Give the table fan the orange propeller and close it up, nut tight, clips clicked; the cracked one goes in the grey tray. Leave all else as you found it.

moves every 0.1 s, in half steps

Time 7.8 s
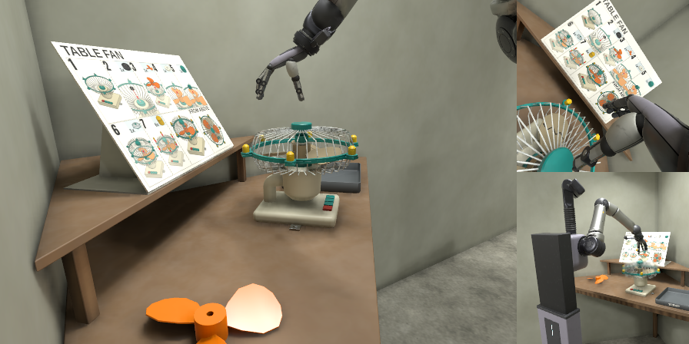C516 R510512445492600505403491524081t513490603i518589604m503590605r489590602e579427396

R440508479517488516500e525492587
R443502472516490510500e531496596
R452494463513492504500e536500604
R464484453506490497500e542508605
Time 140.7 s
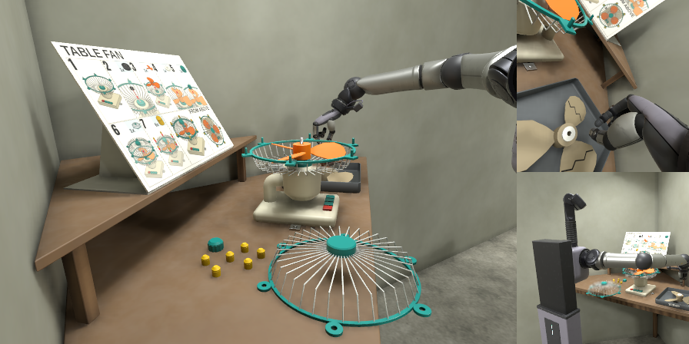C516 R551557516498600499401498511002t513528604i513548605m505536562r492534555e629502465

R507574517502504500500
R503556506t500499500
R502538500
hold
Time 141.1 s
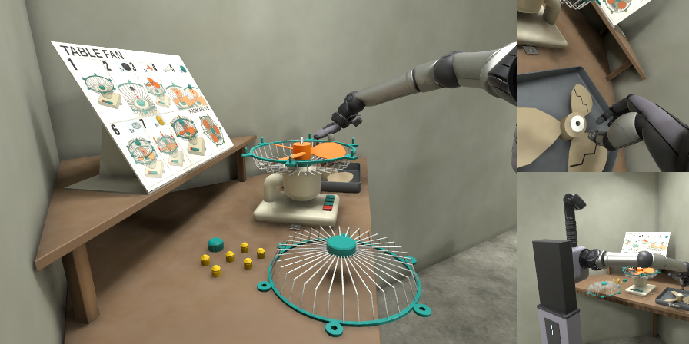C516 R552567518498600500401498512005t513526604i513552605m505536562r492534555e625501466

hold
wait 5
R502504498t500505500i500496500
R502512498
R502520498t500502500i500497500
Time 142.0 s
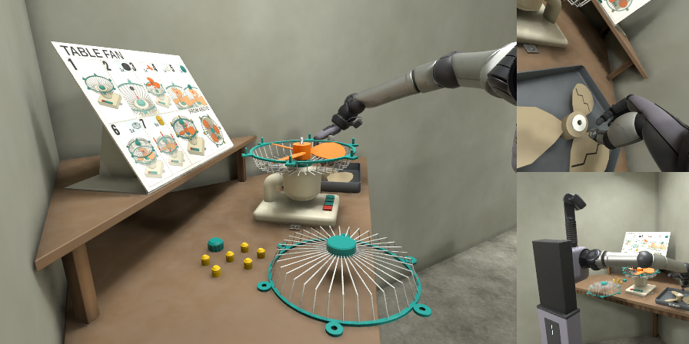C516 R552568518498600500401498512001t513529604i513550605m505536562r492534555e624501466

R502524498t501505499i501495499
R500524498t500501500i500499500
R499522496t501506498i501494498r500500499
R499514492t500499500i500502500r500500501
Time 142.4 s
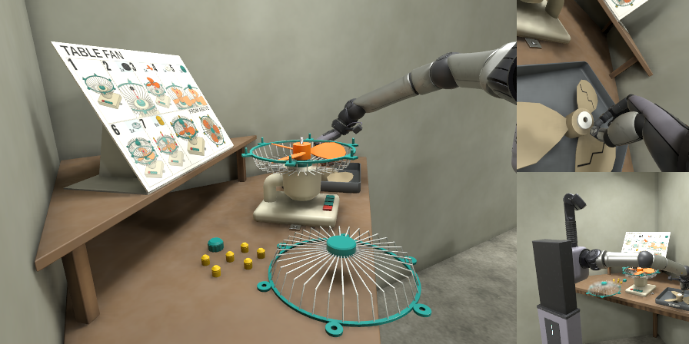C516 R552572518498600500401498512000t513533604i514546605m505536562r492534555e622502466

R498506486i500502501
R498498484r500500501
R499496482
R499498482t500504499i501495498r500500499
